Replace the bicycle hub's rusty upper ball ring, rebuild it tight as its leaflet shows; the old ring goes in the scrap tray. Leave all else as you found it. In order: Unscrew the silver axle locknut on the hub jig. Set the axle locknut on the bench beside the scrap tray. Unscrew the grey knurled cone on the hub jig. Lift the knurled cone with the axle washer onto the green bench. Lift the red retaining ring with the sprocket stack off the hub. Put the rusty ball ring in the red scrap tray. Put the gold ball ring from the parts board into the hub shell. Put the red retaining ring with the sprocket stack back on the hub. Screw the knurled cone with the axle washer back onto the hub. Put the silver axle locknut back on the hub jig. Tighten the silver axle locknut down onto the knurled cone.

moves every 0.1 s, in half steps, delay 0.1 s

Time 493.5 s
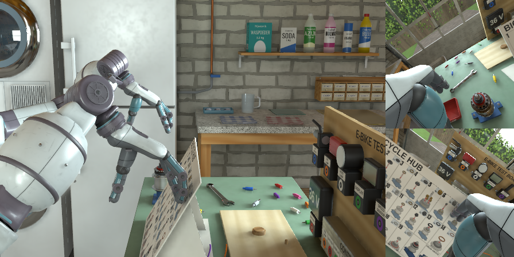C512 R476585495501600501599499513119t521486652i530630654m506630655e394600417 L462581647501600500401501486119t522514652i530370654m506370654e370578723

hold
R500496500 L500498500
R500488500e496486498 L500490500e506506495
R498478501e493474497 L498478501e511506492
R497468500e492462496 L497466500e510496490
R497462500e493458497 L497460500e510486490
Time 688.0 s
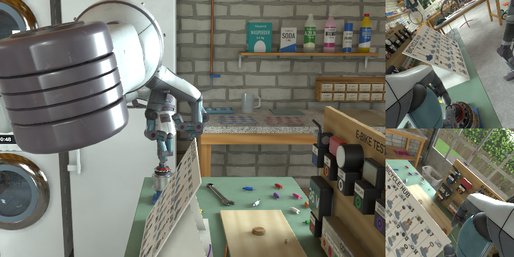C512 R493553490500600500592500538025t524526633i525590635m509554593e469510364 L477606631501600500474501597003t525459634i527428636m509445579e366528662

L501502502t500492497i501507497
Lt500501500i499500500
L501502502500494500500i500499500
L501502502500460500500t500501500
L501502502500422500500t500502500i500498500
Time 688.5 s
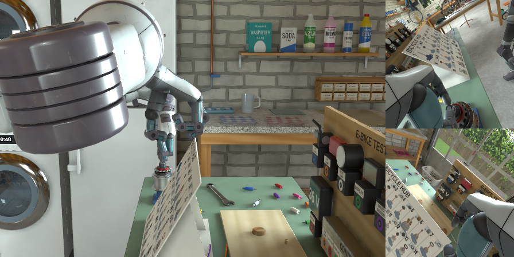C512 R493554490500600500592500538025t524526633i525590635m509554593e469510364 L477606632500600500470500595003t525460634i527428636m509445579e364527662

L497500502500412500500t500504500i499496500
L496498501500420497500t500505500i499495500
L498500501500428497500t500503500m500500502
L500502500500432497500t500499499m500501507
L500502500499436498500t499497499i500499499m500502509
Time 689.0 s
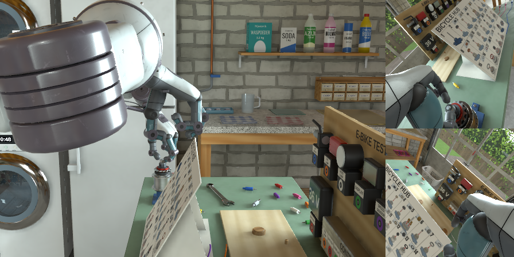C512 R493553490500600500592500538025t524526633i525590635m509554593e469510364 L477606632499600500415499553011t525465634i526422636m509445580e348524662

L500500500502440499500i500500499m500501509
L498498501502440499500m500500507
L498498501502440499500t500499500
L498500501502438499500
L500500500502438499500m500499501
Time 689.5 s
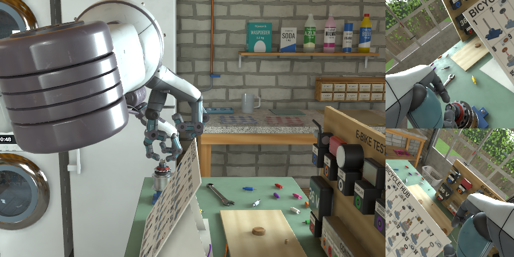C512 R493554490500600500592500538025t524526633i525590635m509554593e469510364 L477606632499600499400499508007t524462633i526422635m509446592e344523662

L500500500502434499500
L500500500502426499500
L499500498503420500500e548510502
L499500498504410502500
L500498500506398501500
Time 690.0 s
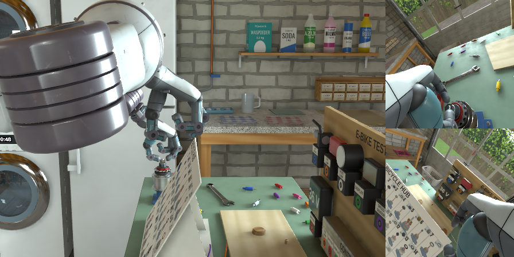C512 R493553490500600500592500538025t524526633i525590635m509554593e469509364 L476606632500600498419499442007t524462633i526422635m509445592e352525662

L499502498504390502500e610530495
L502500499504388502500
L502498499504388505500e625526481
L498500497504390505500
L500498497504412505500
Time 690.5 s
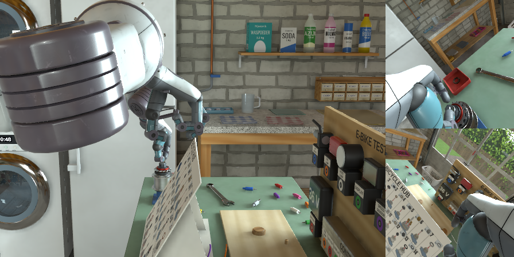C512 R493554490500600500592500538025t524526633i525590635m509554593e469510364 L476606632502600498492498400007t524462633i526422635m509445592e374531661

L499502498504442505500i500501500
L500500500504472505500t500496500i501504500
L499498498502490503500i501505500
Lt500496500i501505500
Lt499501500i500505500
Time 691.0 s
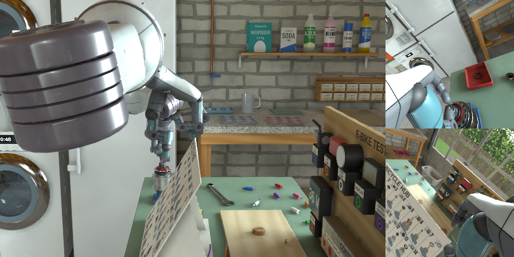C512 R493554490500600500592500538025t524526633i525590635m509554593e469509364 L476606632501600500537500407004t525459634i527425635m509445592e386535657

Li500502500
Lt500493497i501506497m500500499
L500502500t502483492i503514491m500500496
Lt504474486i505522485
Lt504474485i505523484m500500496
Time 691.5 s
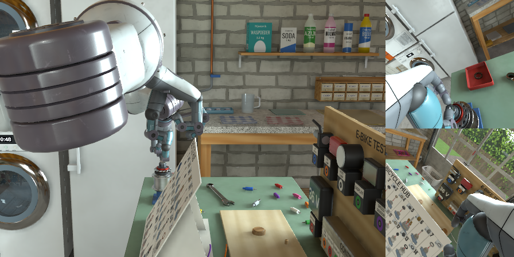C512 R493554490500600500592500538025t524526633i525590635m509554593e469510364 L476606632500600500537500407002t524459634i527428636m509445590e386535657

Lt504473485i505525484m500500496
Lt504473484m500500496
Lm500500496
Li505525483m500500496
L501502502500532500500e477486509
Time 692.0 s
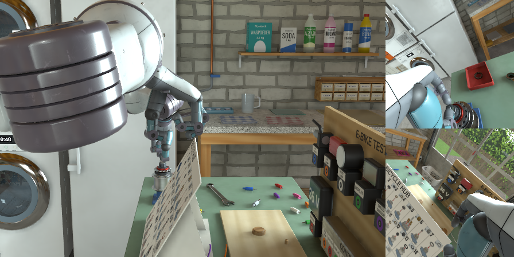C512 R493554490500600500592500538025t524526633i525590635m509554593e469510364 L476606632500600500537500407002t524459634i527428636m509445584e386535657

L501504502500576500500m500500496
L502506503499606498500
L502506503497616500500
L502508503497618500500
L503508500499618498500
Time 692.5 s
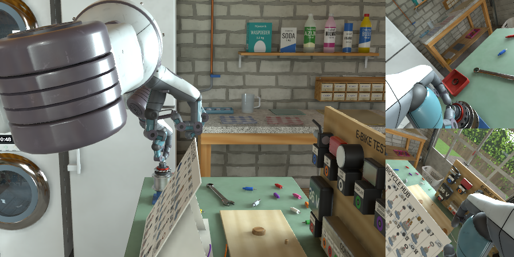C512 R493553490500600500592500538025t524526633i525590635m509554593e469510364 L476606632499600500456499410002t525459634i527428636m509445579e365529662

L503508500499610498500
L502508499498600497500
L502508499498590497500
L502508499498578497500
L502508499497570500500
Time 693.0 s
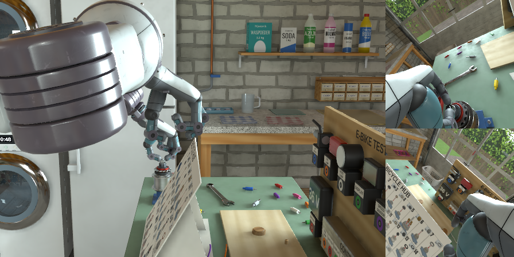C512 R493554490500600500592500538025t524526633i525590635m509554593e469510364 L477606633499600501405500468002t525459634i527428636m509445579e347524662

L502508499497564500500
L500508497499562498500
L500508497499562498500
L500508497499562498500
L502508499498560501500
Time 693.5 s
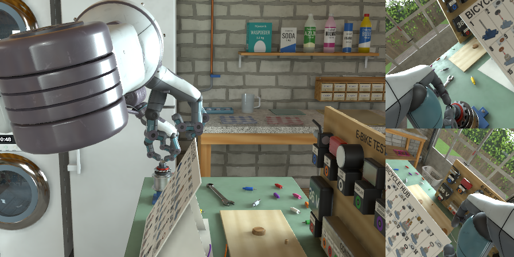C512 R493554490500600500592500538025t524526633i525590635m509554593e469510364 L477606632500600500403500522002t525459634i527428636m509445579e344523662

L502508499498562501500e530502503
L500508497498566501500
L500508497499572498500
L500508497499576498500
L500508497498588501500
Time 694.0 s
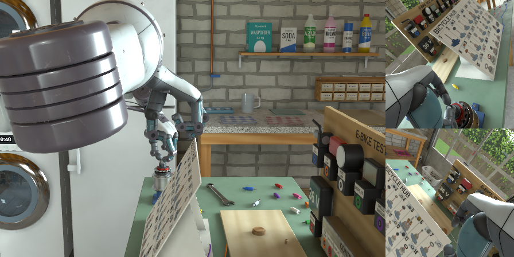C512 R493554490500600500592500538025t524526633i525590635m509554593e469510364 L477606632501600500430500571002t525459634i527428636m509445579e352524662

L500508497498594501500
L502506499498564501500
L502506499498528501500
hold
hold
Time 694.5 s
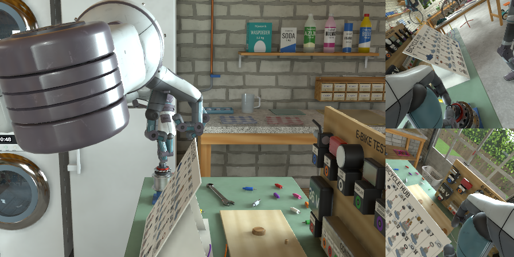C512 R493554490500600500592500538025t524526633i525590635m509554593e469510364 L477606632500600499474501597002t525459634i527428636m509445579e366528662

L500504500501500502500t502479489i504519488m500499500
L500502500t500492497i501507497
Lt500501500i501500500m500501500
L501502502500494500500i500499500m500501500
L501502502500460500500t500501500
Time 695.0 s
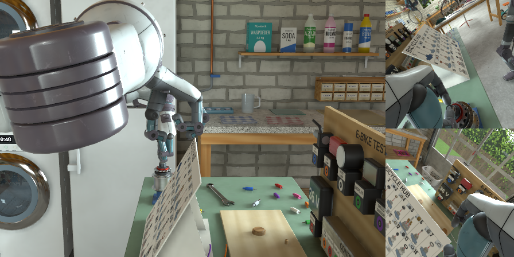C512 R493554490500600500592500538025t524526633i525590635m509554593e469510364 L477606631500600500474500596003t525460634i527428636m509445579e366528662

L500502503500422500500t500502500i499498500
L496500501500412500500t500504500i499496500
L496498501500420497500t501505500i500495500
L498498501500428497500t500503500i500496500m500500501
L500502500500432497500t499499500m500501507
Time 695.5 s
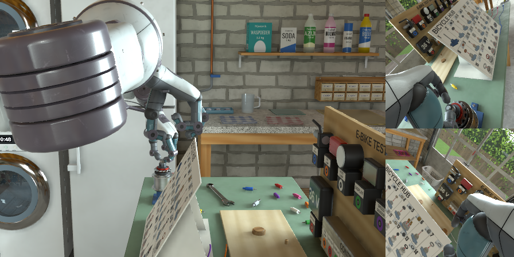C512 R493553490500600500592500538025t524526633i525590635m509554593e469510364 L477606632499600500423499563010t526464634i526423636m509445579e353525662

L500502500502436499500t499497499m500501509
L498500501502438499500t499497499i500500499m500501509
L498498501500440497500m500499506
L497500500500440497500m500499504
L497500500502438499500m500499503
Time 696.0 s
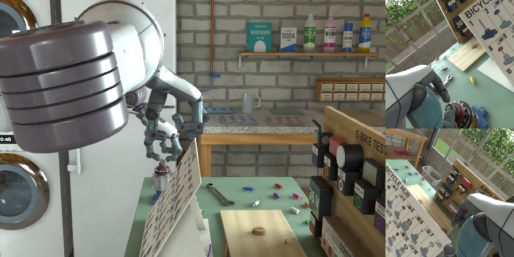C512 R493554490500600500592500538025t524526633i525590635m509554593e469510364 L477606633499600500401499513007t524462633i527422635m509446591e344523662

L500500500502438499500
L501500502502434499500
L500500500503426500500
L500500500503420500500e551508502
L500500500503410500500
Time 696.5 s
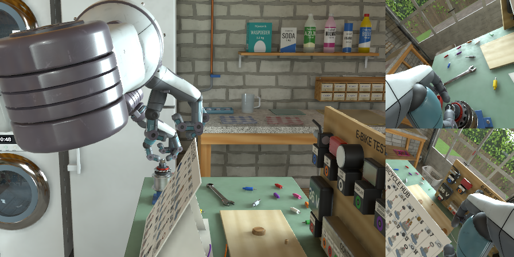C512 R493554490500600500592500538025t524526633i525590635m509554593e469510364 L476606632500600499411499455007t524461633i527422635m509446593e346524662

L501498502503392500500
L499498498504386502500
L499502498505388504500
L500500497505388504500e625528481
L500500497504388505500
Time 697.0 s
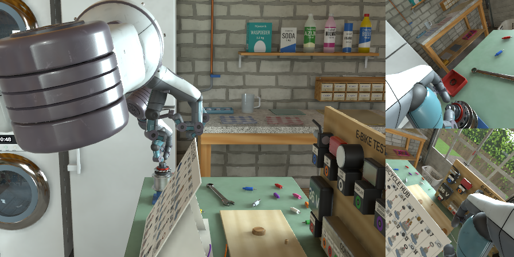C512 R493554490500600500592500538025t524526633i525590635m509554593e469510364 L476607632502600498482499402007t524461633i527422635m509446593e368529661

L500496497504412505500
L499500498504444505500
L498498501502472503500t500496500i500504500
L497500500501488504500i500505500
Lt500496500i500505500
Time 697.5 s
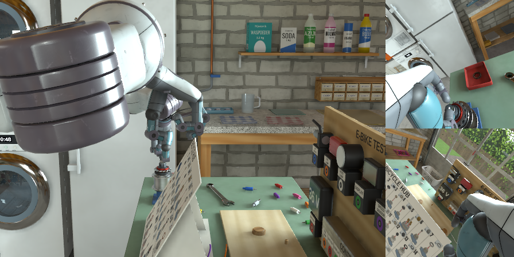C512 R493554490500600500592500538025t524526633i525590635m509554593e469510364 L476606632501600500537499407004t524460634i527425635m509446593e386534657

L500502500501500502500t500501500i501505500
Li501505500
Lt500494497i501505497m500500499
Lt502483492i503513491m500500496
L502500499t503474486i504521485
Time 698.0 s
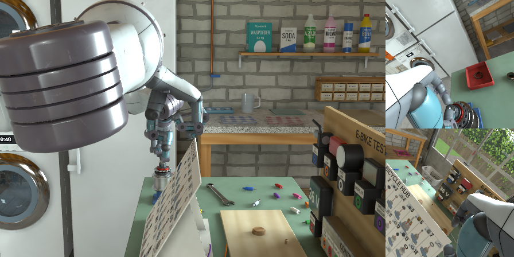C512 R493554491500600500592500538025t524526633i525590635m509554593e469510364 L476606632500600500537500407002t524460633i527428636m509446592e386534657

Lt503474485i504523484m500500496
Lt503473485i504524484m500500496
Lm500500496
Lm500500496
L500500500500502500500m500500496
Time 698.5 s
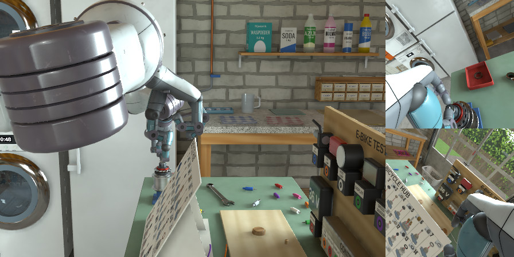C512 R493554490500600500592500538025t524526633i525590635m509554593e469510364 L476606632500600500537500407002t524459634i527428636m509446585e387534657

L500502500500532500500
L500504503500576500500t505473484i506525483m500500496e438476517
L501504504499606498500
L501506504499616498500
L502508503499616498500t503473484m500499499
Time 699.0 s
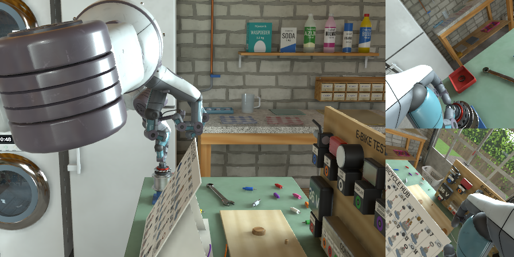C512 R493553490500600500592500538025t524526633i525590635m509554593e469509364 L476606632500600500485500401002t525459634i527427636m509445580e376531660

L503508500499616498500
L503508500499610498500
L503508500499600498500
L503508500497590500500
L502508499497578500500
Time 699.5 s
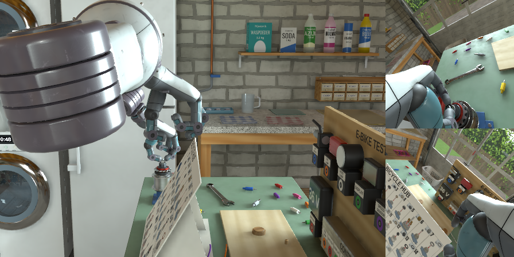C512 R493554490500600500592500538025t524526633i525590635m509554593e469510364 L476606632499600501411500455002t525459634i527427636m509445579e350525662

L502508499499570498500
L502508499499564498500
L502508499499562498500
L502508499497562500500
L502508499497560500500
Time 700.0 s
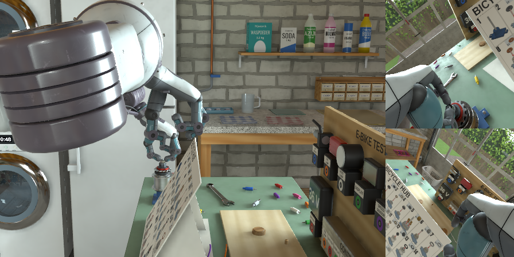C512 R493554490500600500592500538025t524526633i525590635m509554593e469510364 L477606632500600501402499517002t525459634i527427636m509445579e344523662

L502508499499560498500
L500508497500562500500
L500508497500566500500e541506502
L500508497497570500500
L500508497497576500500
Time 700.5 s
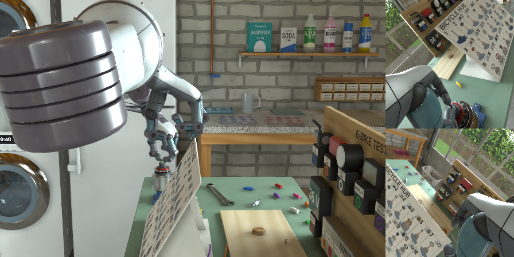C512 R493554490500600500592500538025t524526633i525590635m509554593e469510364 L477606632500600501421500562002t525459634i527428636m509445579e349524662

L500508497498588501500
L500508497498594501500
L502506499498564501500
L502506499500528500500
L502506499501506502500
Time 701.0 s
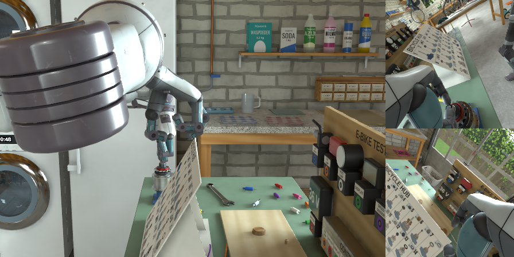C512 R493554490500600500592500538025t524526633i525590635m509554593e469510364 L477606632501600500474500596003t526459634i527428636m509445579e366528662

hold
hold
L500504500t501479488i504519488
L500502500t500492497i501507497
Lt500501500i500500501
